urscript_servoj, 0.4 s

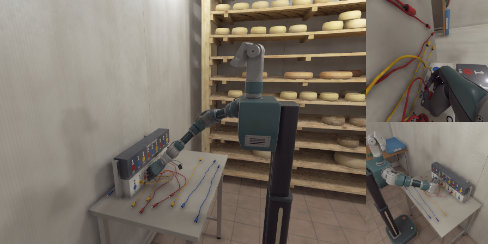R joints 63 39 -105 75 23 -1 -5, 639 -106 34, 69 -5 -73, 8 100 1, 2, tips 17 34 106, 18 57 108, 6 44 64, -10 42 57, -22 42 52. Torso joints 802. Base. Camera 121 1009 733, 24 -93 -27, -97 -25 -2
servoj([1.1062, 0.6827, -1.8259, 1.3159, 0.4081, -0.0112, -0.0952])
rq_move(249)
set_thumb([0.017, 0.034, 0.106])
set_index([0.018, 0.057, 0.108])
set_middle([0.006, 0.044, 0.064])
set_ring([-0.010, 0.042, 0.057])
set_little([-0.022, 0.042, 0.052])
set_torso([0.802])
set_base([0.000, 0.000, 0.0000])

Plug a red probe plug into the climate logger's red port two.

servoj([1.1208, 0.6699, -1.8448, 1.2941, 0.4164, 0.0022, -0.0866])
rq_move(255)
set_thumb([0.017, 0.037, 0.105])
set_index([0.019, 0.053, 0.106])
set_middle([0.006, 0.044, 0.065])
set_base([0.000, 0.000, 0.0001])
